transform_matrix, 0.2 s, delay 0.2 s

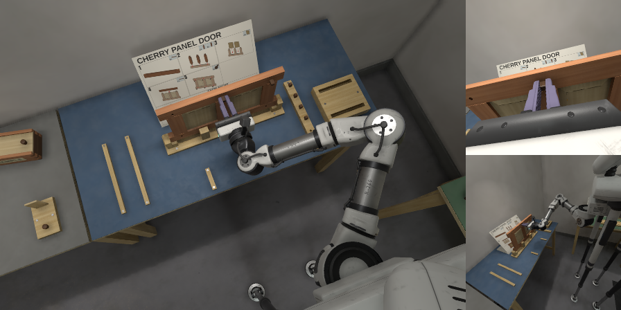R 807 95 268, 99 0 -11, 0 -100 0, 11. Base. Camera 371 227 1228, 26 -10 -96, -35 -94 0
matrix: 0.110 0.003 0.994 0.807 -0.002 -1.000 0.003 0.095 0.994 -0.002 -0.110 0.268; gripper: 0.011
base: 0.000 0.000 0.000

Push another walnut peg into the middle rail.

matrix: 0.111 0.004 0.994 0.806 -0.001 -1.000 0.004 0.095 0.994 -0.002 -0.111 0.267; gripper: 0.026
